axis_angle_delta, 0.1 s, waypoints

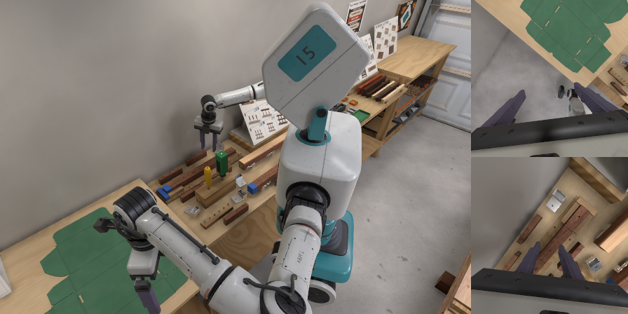R 558 -314 129, 8 -4 -100, -100 -4 -8, 48. L 346 455 358, 0 0 -100, 33 -94 0, 128. Base. Camera 63 718 1020, 25 -72 -64, -95 -32 -1

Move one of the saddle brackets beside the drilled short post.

right position: -1.1 -6.1 2.2; rotation: -0.19 -0.08 0.98 27.2
left position: -0.1 0.0 0.0
base: 0.0 0.0 0.0
